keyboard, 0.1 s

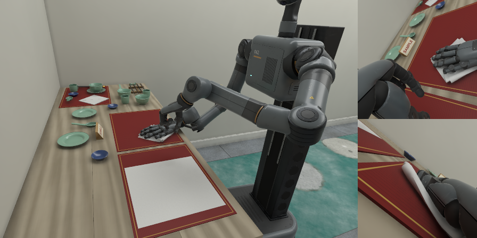R -72 587 959, -40 90 -19, -82 -44 -37, 27, tips 58 103 74, 33 141 99, 6 153 101, -22 144 96. L -14 416 802, 0 100 0, 93 0 -37, 13, tips 17 -26 124, 25 -67 125, 6 -44 75, -13 -40 67. Base. Camera 1319, 2 42 91, 100 -5 0

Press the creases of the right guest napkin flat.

R> r12 index 0 1 -1 L> x1
